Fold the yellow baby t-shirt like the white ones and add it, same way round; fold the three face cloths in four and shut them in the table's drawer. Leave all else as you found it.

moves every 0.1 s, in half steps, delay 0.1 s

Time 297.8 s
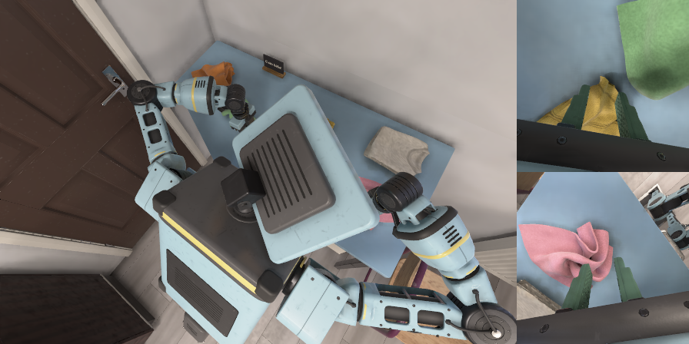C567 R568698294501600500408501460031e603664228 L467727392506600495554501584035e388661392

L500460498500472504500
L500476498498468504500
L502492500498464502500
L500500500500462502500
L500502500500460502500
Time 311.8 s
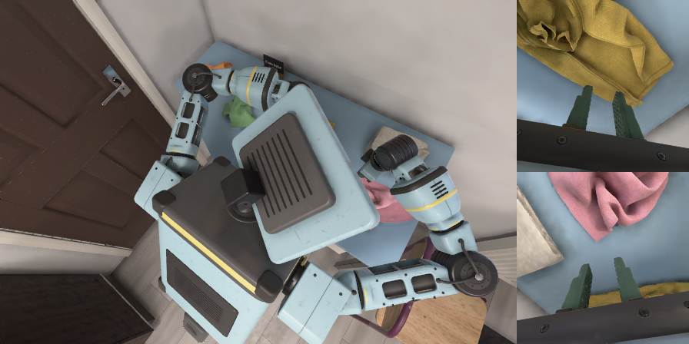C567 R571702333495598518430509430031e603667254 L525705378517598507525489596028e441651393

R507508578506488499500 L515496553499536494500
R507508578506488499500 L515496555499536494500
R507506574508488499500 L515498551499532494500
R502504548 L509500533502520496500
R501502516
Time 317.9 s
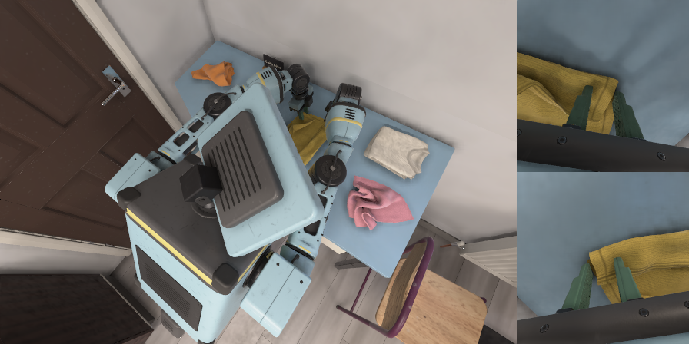C567 R554731399488598513440503420030e534676319 L528731412516598492559497581028e450674383

R500508500 L500508500
R500506500 L502506498
R500506500 L502506498
R500508502
L500506500
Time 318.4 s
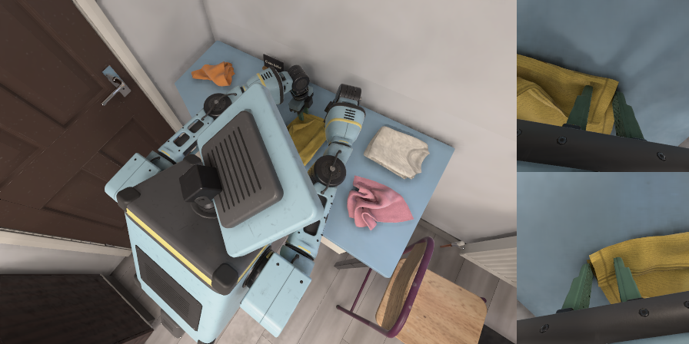C567 R554732399488598513440503420030e534676319 L529732412516598492559497581028e450675383

hold
hold
R498506500500500500496 L502506500500500500497
R498508500 L500506498
R498508498500500500496 L500508498500500500496
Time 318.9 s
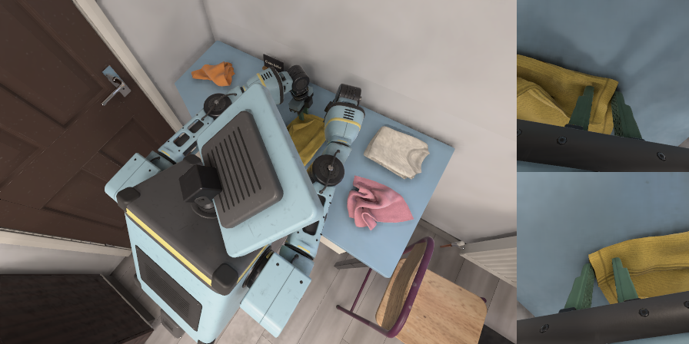C567 R554732399488598513440503420026e533676320 L529732411516598492559497581025e450675383

L498508498
R498508498500500500496 L498506498500500500496
R496508496 L498506496
R498508496500500500496 L498508496500500500496
R498508496
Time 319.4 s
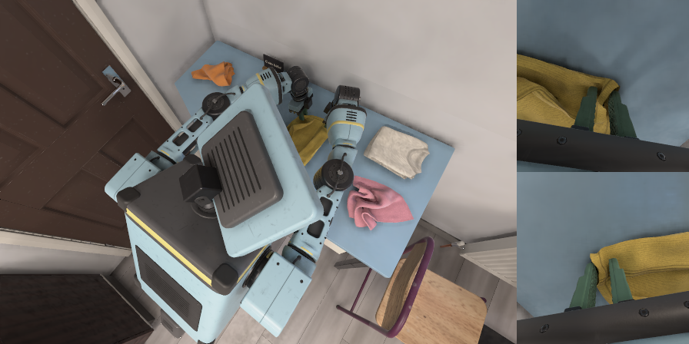C567 R553732398488598513440503420014e539678317 L528732410516598492559497581013e449675384

R498510496500500500496 L498506498500500500496
R498508496 L496508496
R498508496500500500497 L496508496500500500497
R496510496
R498510496500500500497 L498508498
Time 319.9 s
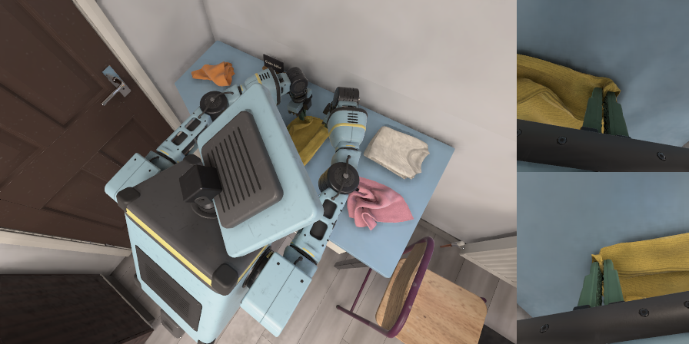C567 R552732397489598514440504420005e543678314 L527732409516598493559496581005e447675386

hold
R500510498498500502500 L498508500500500500497
hold
hold
R502506498500500498506 L507506511
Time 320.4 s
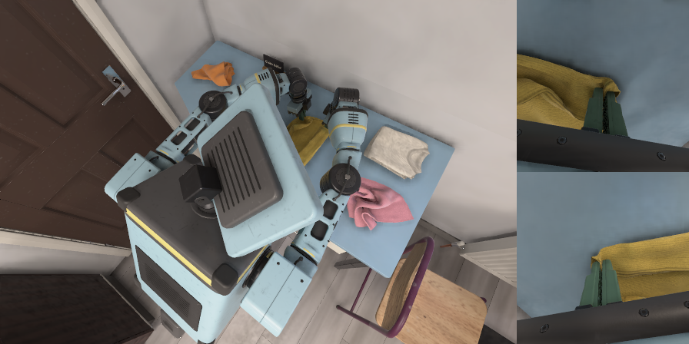C567 R552732397488598513440504420002e544679314 L527732409517598493559496581003e446675386

R502504498 L516502521
R504500496502500498500 L518496522502500500506
R504494496 L514492519504500500500
R504488496502500498500 L509484513504500498500
R500480496502502498500 L507480507504500498500
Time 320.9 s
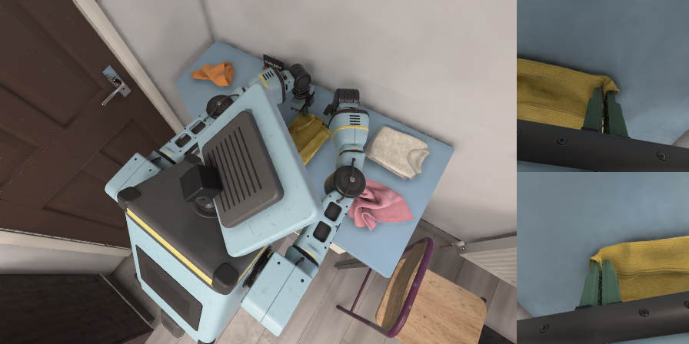C567 R553731396490598515440505420002e547679312 L530731413517598494559495581004e453675381

R497474494504502498500 L500474504506498497500
R493470495506500497500 L498470498506498497500
R491464493506500497500 L493464495506500495500
R489460489506502495500 L491460489504500496500
R486460483506502495500 L485458485504498496500
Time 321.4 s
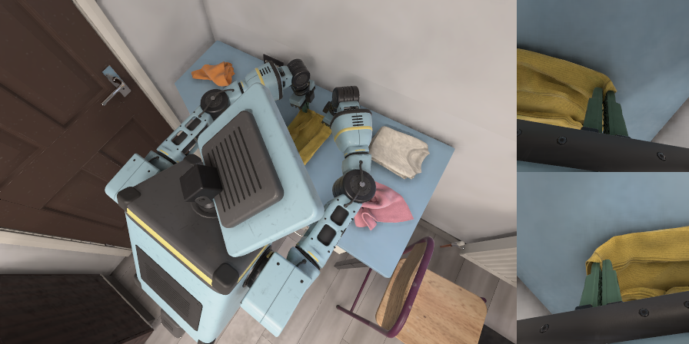C567 R551723394493598519439511421002e552677308 L530723413520598499558489581004e449671384

R482462479504500498500 L480458480506498495500e456468530
R476462474504500498500e528480471 L475462472506500495500
R471464468506502495500e529484469 L471464468504500496500
R469464467506502495500e527486467 L469462467504498496500
R467470463504500498500 L467468463506498497500
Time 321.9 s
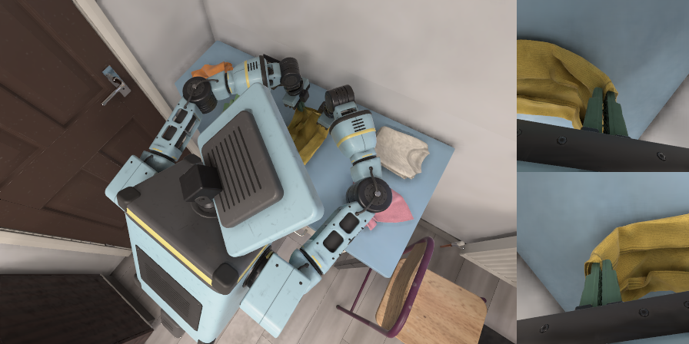C567 R545712387497597524439518423002e560673300 L524712406524597504556483581004e436663392

R464470459504500498500 L464470459506500497500
R460476455504502498500 L462474455504500496500
R458480454506502495500 L460478453504498496500
R456484452506500495500 L458484452504498496500
R455488450504500498500 L455488448506500497500
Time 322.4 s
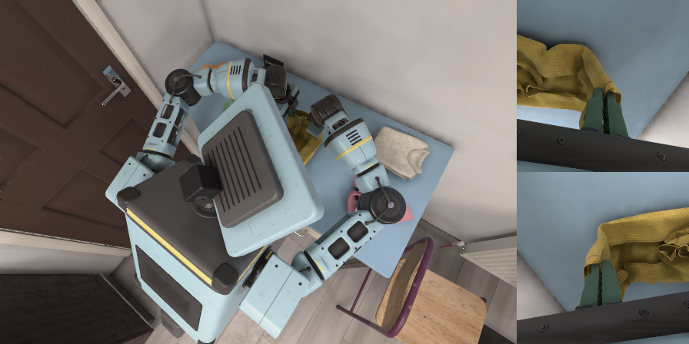C567 R535705376501596529439524425002e566671293 L513705395527596509554477581004e423657396

R458490452504500498500e512490481 L455492450504500498500e464480505
R473496468 L471496468502500498500e476484502
Le490494501
R500502500
hold
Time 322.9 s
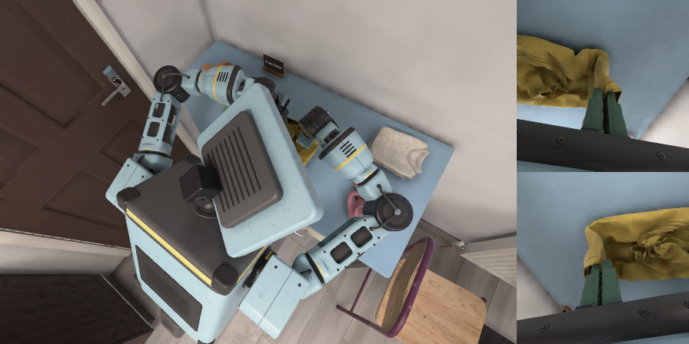C567 R528704367503595532439527425002e569670288 L506703386530595512554473580004e415654398

hold
hold
L500500500
hold
R489502489502502498500 L489502487502500500500
R469506467504502496500 L471504466504498498500
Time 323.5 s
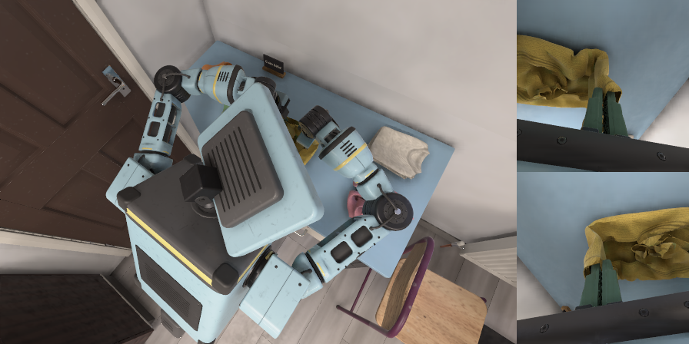C567 R528704367503595532439527425002e569670288 L506704386529595512554474580004e415654398

R455508450506500495500 L458508452506498495500
R453512448506500497500 L453512448506500495500
R455516450504502498500 L455516450504500498500
R457522450502502496500 L456522452504498498500
R460526451502500496500 L458526452504498498500
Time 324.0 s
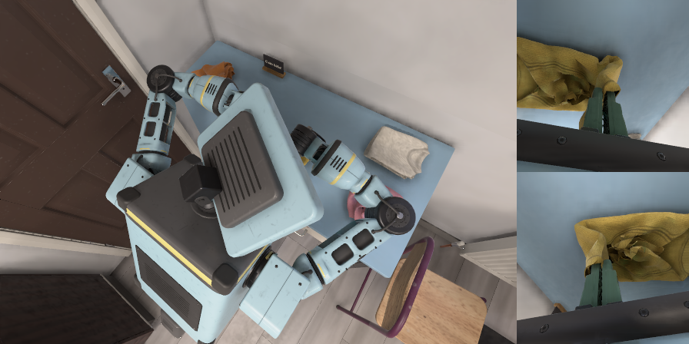C567 R518706356506593536439532427002e571671286 L496706375532593516552468579004e409654399

R462530455504500498500e500508500 L462530455504500498500e492502501
R464534461e498510502 L466532461e494504501
R469534465502500500500 L469534465502500500500e496508504
R473536470502500498500 L471536470
R478536474 L475536472502500498500
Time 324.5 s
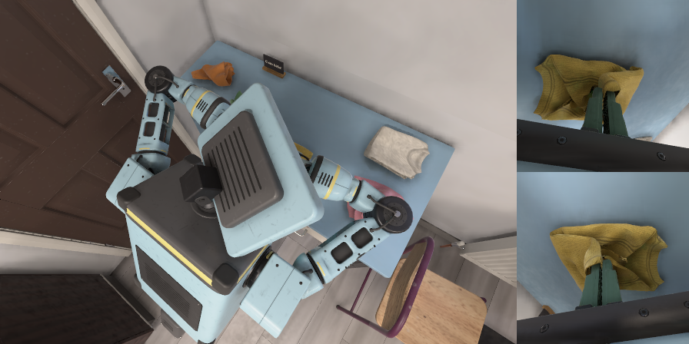C567 R508715344508592538440535429002e570674287 L486714363534592519551465578004e407655400

R482528481 L482528479
R491514491 L493514491
hold
L500500500
hold
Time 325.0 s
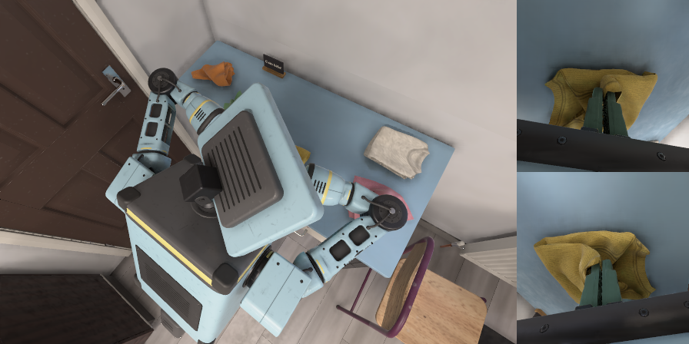C567 R504720340509592539440536429002e569677288 L482720359535592520551464578004e407658400

hold
hold
R499510494 L499510494
R497520486 L499520488
R497524484 L497526486
R497524484 L497524488
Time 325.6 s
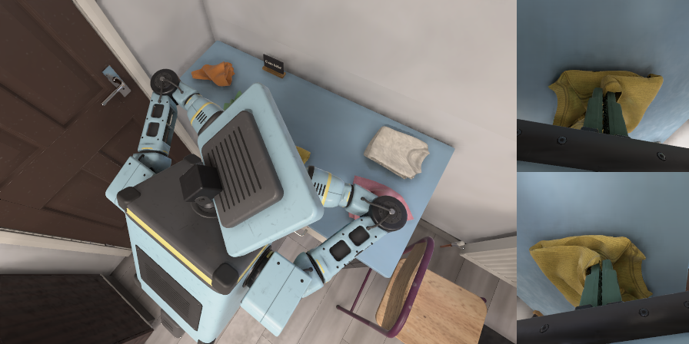C567 R504723338509592539440536429002e570679288 L482722358535592520551464578004e408660400

R495524484 L497524486
R497522484 L499522486
R499514490 L499514492
hold
hold
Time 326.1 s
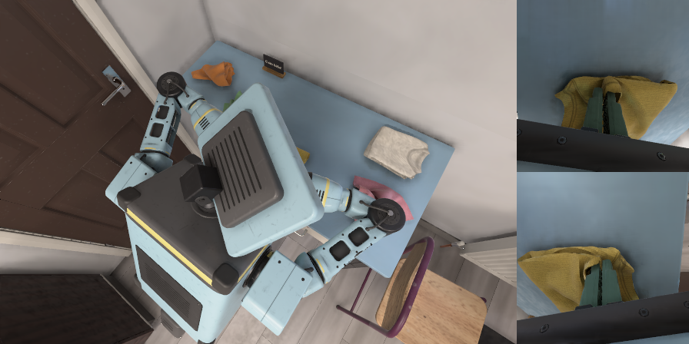C567 R503728335509592539440536429002e570682286 L481728355535592520551464578004e412663400

hold
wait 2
R498500500496500502510 L500498500496500502510
R498498498493498507515 L498498498493500507513
R498500496491498507500 L498500496491502507500e494490503
R498500496491498507509 L498500496489502507509
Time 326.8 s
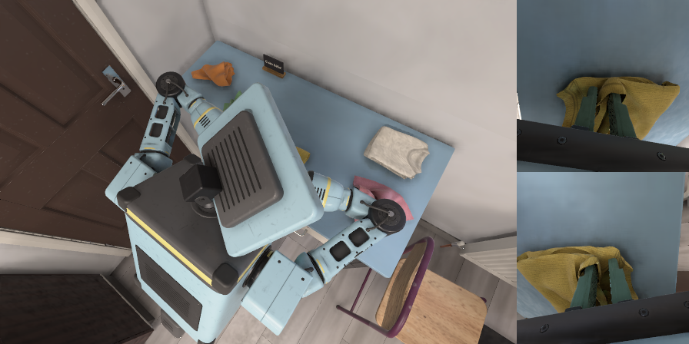C567 R503728335506593536439532427017e570682286 L481727355532593517552468579017e411663400

R496500496491498507500 L496500496489502507500
R495500494491498509500 L495500494491502507500
R493502491489498509500 L495502490491502509500
R491504487489498509500 L493504487489504509500
R486504483489498509500 L486504483487504509500
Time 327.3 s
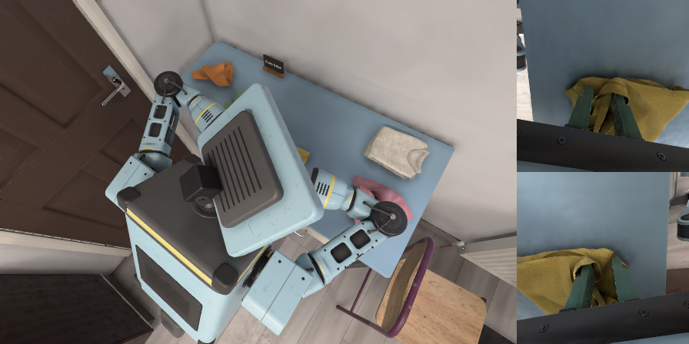C567 R501728333499596527439520424026e571683285 L480728353526596507556480581026e410662400

R484504481487498509503 L484504481487502509503
R484504479487496509503 L484504479489502509500
R486504479489496509500e500500498 L484504479489502509500
R486502481491498507497 L486502479491502507500
R486500483490498505500 L486500481491502507500
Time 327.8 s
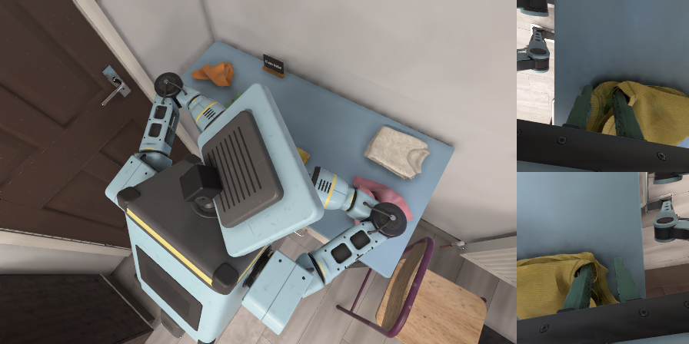C567 R497729328490598516440507420027e571684284 L476729347517598495558494581029e409664401

R489498485492498505500 L486498483493502507500
R493496489493500507505 L491496489492502505503
R497492494 L495492494
R500486502498500502508 L500486500498500502505
R505474508 L503474506
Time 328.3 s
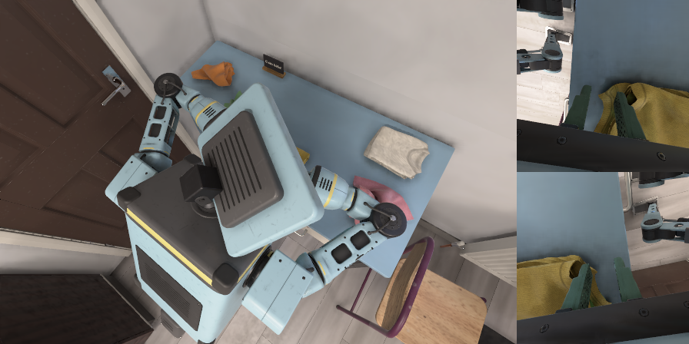C567 R495728325486599510440500420035e571685284 L473727344514598489560501580035e409665401

R509466513500500500503 L507464509500500500503
R514458519 L509458515
R514456521 L512456517e494474497
R509470513 L509472511e498476496
L502490504e500492498
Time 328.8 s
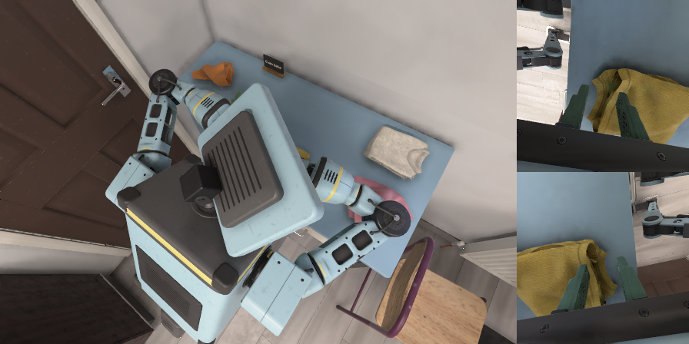C567 R498718329486598510440499420038e571679285 L476717348513599489560501580037e407660400

hold
R500500500
hold
hold
R507510507504500500500 L506510503504500502500
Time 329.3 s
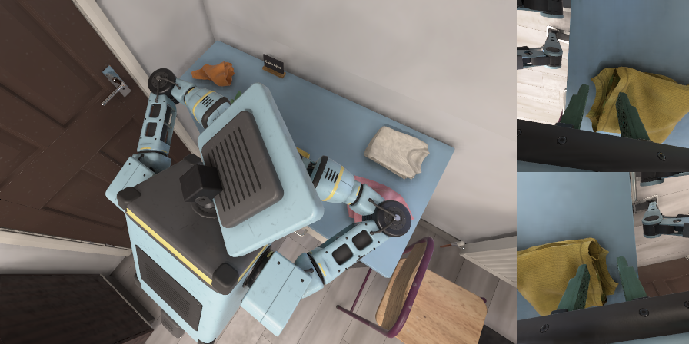C567 R498717329486599510440499420038e571678285 L476717348513599489560501580037e407659400

R511520515506500501503 L511520509506500501503
R513524515506500501500 L511522511506500501500
R511524515506502501500 L509522511508500501500
R507522513508502501500 L509522509508498501500
R507520509508500501500 L507522507506498501500
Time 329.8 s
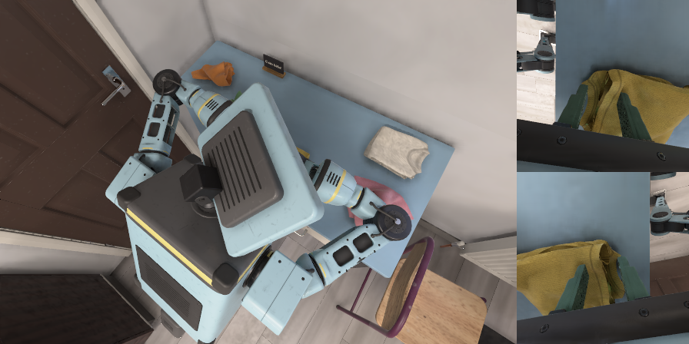C567 R501723333485598515440503420041e572682283 L478722350512599495560497580040e411660400

R505520508508500501500 L505520506506500501500
R503520506506502501500 L502520504508500501500
R500520502504500502500 L502520502
R502518500 L500520500
R500520500 L500520500
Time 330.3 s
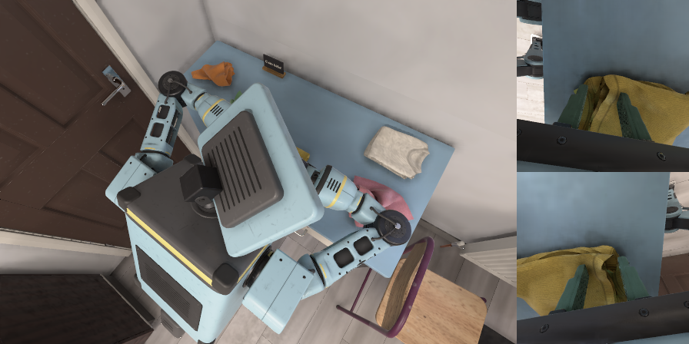C567 R502728334484597520440507421041e573686280 L479727351511599500559493580040e414662400

R500518500 L500518500
R500510500 L500512500
hold
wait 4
R500502500
R500504502 L500504500
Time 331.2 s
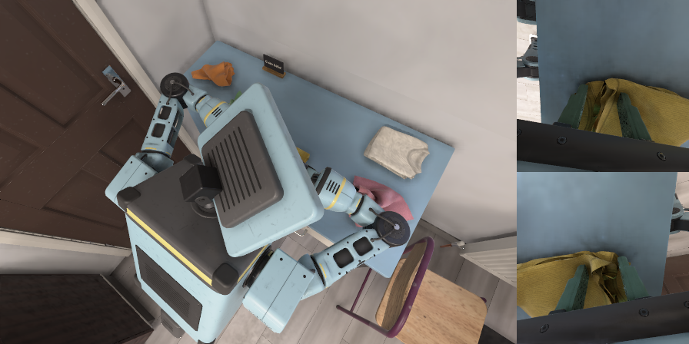C567 R502730334484597521440507421041e573688279 L479730351511599500559493580041e415664400

R500506502 L500506500
L500508500
R498506500 L502508500
L502508500
hold
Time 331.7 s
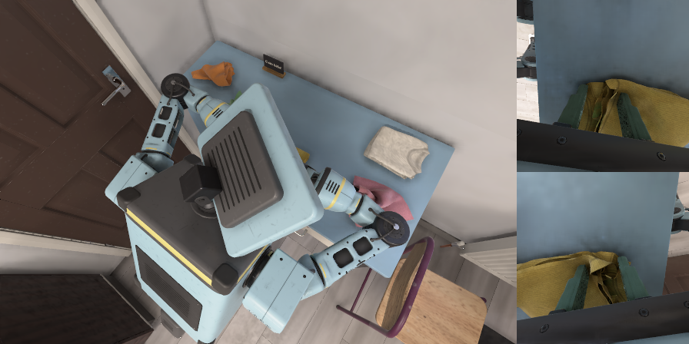C567 R502731334484596521440507421041e573688279 L479732351511599500559493580041e415665400

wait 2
R500506500498500502496 L500504500498500502496
R500506502 L502506502
R502506504498500500496 L502506504500500500496
R502506504498500500496 L502506504500500500496
R502508504500500502496 L502506504
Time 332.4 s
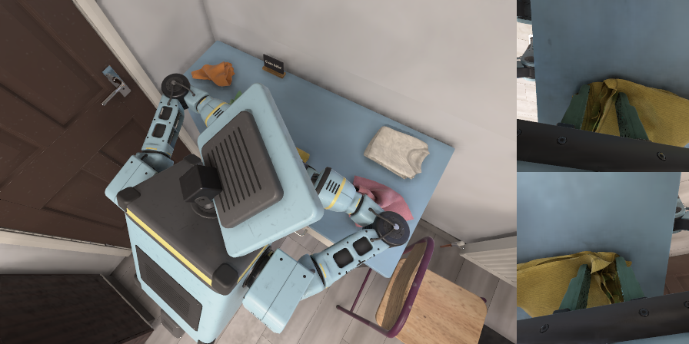C567 R502731335484596521439507421035e573688279 L479732351511599501559493580036e415665400

R502508504500500502496 L502506504498500500496
R502506504498500500496 L505508506
R502508504498500500496 L503508506498500502496
R502508504498500500496 L503506506500500502500
R502508504498500502496 L502506504500500502496
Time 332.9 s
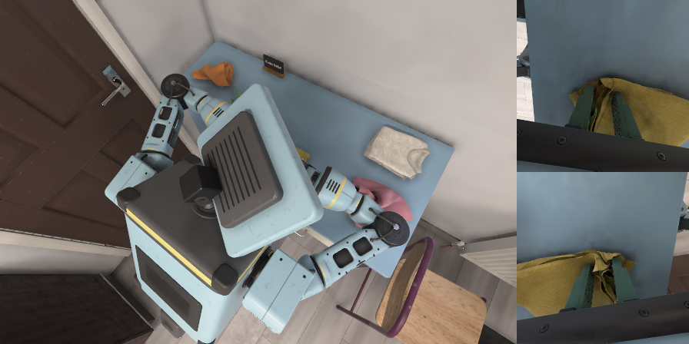C567 R503731336484596521439508421025e573688279 L480732353511599500559493580025e415665400

R502508504498500502496 L503508506
R502508504498500500496 L502508504498500500496
R502508504498500500496 L503506506
R504508504498500500496 L503508506500500500496
R505508506498500500496 L505508506
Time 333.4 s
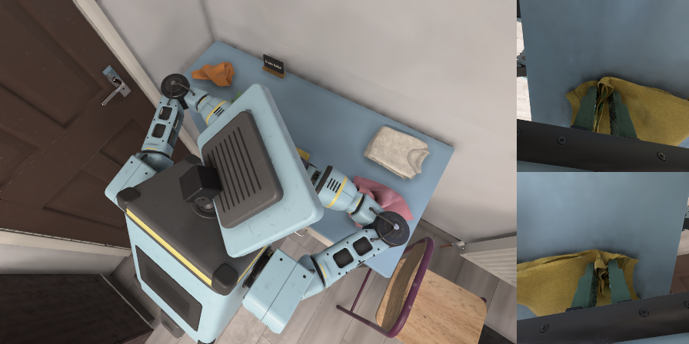C567 R503731337484596521439507421016e573688279 L481732353511599500559493580018e415665400

R505508506498500500496 L502508504500500502496
R502508504500500502497 L503508506
R502508504500500502497 L502508504498500500497
hold
R502508502498500500497 L500508502500500500497
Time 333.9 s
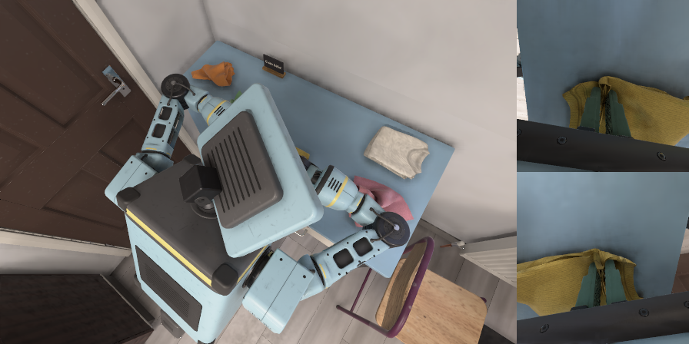C567 R504731338483596521439507421008e573688279 L481732354511599501559493580008e415665400

L500508502500500502500
hold
hold
hold
R498504496500500498504 L498504496500500500510
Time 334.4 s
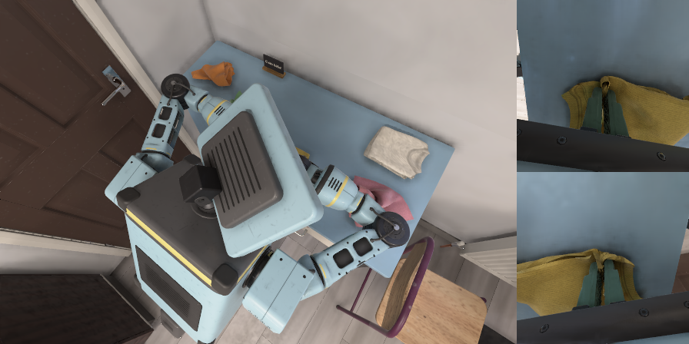C567 R504731338483596521439507421006e573688279 L481732354511599501559493580005e415665400

R495502492500500496515 L493502493502500500516
R493500493499500494500 L493500493
R493498493499502494510 L493496493502500500510
R493498493 L495496490502498500500
R495498492498500496511 L495496492502498500511
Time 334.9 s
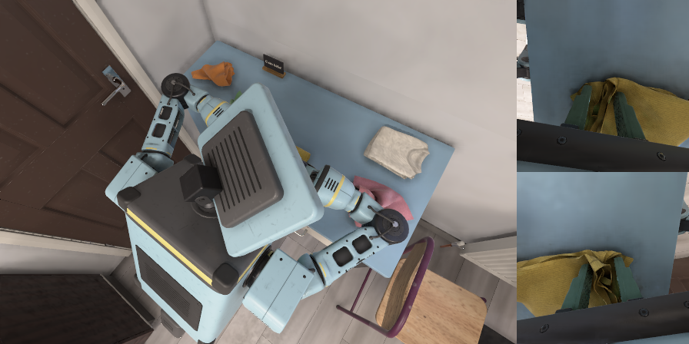C567 R503730336487597521439509421031e572687280 L480731353511599502559492580031e415665400

R497498494498500496500 L495498494502500500500
R498500496500500496500 L498500496504500498500
R498502498503502494500 L498502498506500497500
R498504498507502493500 L500502498506500495500
R500506500509502493500 L500504500506500495500
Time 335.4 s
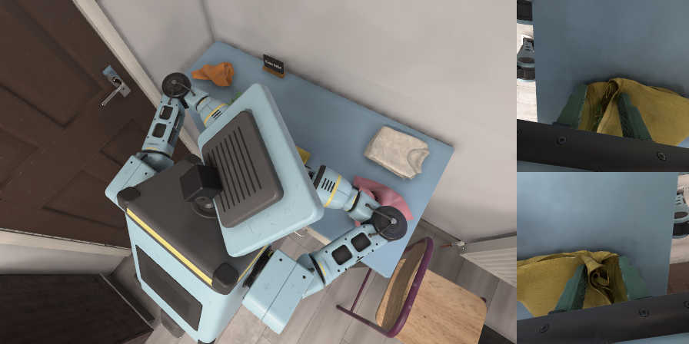C567 R502730335492597522439513422042e572687282 L479731351512599506558488580042e416664399

R500506500510502495500 L500506500508500495500
R500504500506502497500
hold
hold
hold
R500504500 L500502500
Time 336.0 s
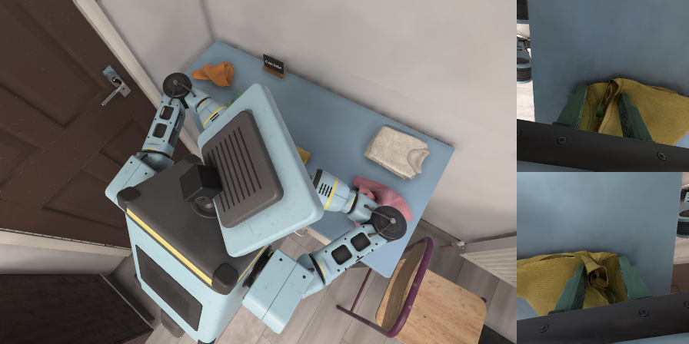C567 R502731335495596527438519424042e572687282 L479731351515598510558483580042e417664399

R500506500 L500506500
L502508502
L502508502
R500508502
hold
hold
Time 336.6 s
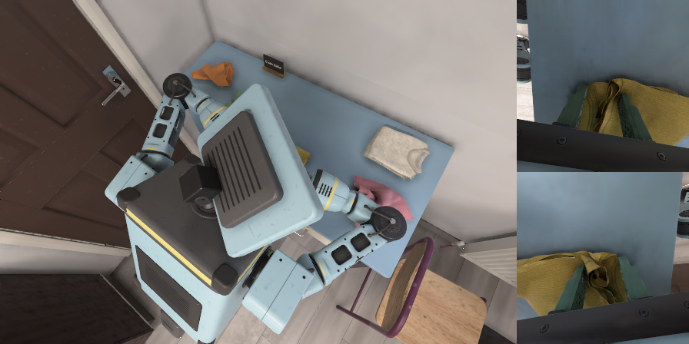C567 R502731335495596527438518424042e572687282 L479732351515598509558483580042e417664399

R500508502500500498496 L500508502500498500496
R502506504 L502508504502498498500
R503506506502500498496 L502506504
R505506506504500498500 L505506506504500498496
R505506506504502498496 L505506506
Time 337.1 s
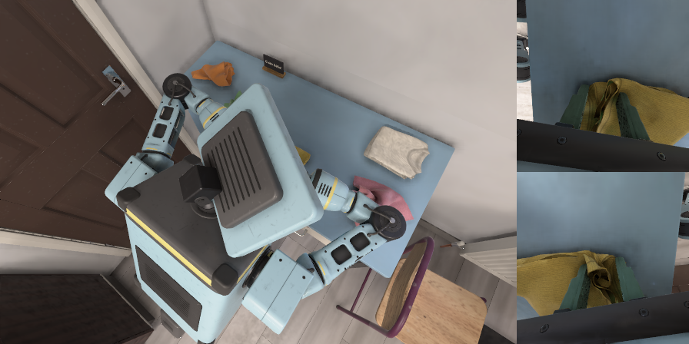C567 R502731335496596528439520423034e571687283 L480732352516598510557482580034e417664399

R505506506 L503506506502500500496
R505506506502500498496 L505506508502500500500
R505506508502500498500 L505506508504500498496
R505504506502502498496
R505506506 L502506504502498500496
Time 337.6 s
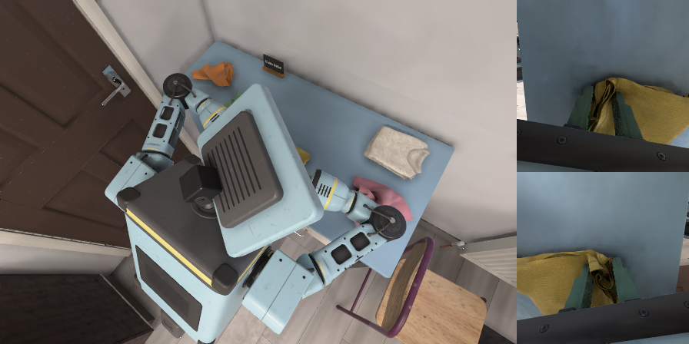C567 R503731336498595530438522424023e571687283 L481732353518598512557480579027e417664399

R505504506502500498496 L503506506502498500500
R505506506504500498500 L503506506502500500496
R505506506502500498496 L503506506502500498500
R505506506502500500500 L502506504502500498496
R505506506502502500496 L503506506
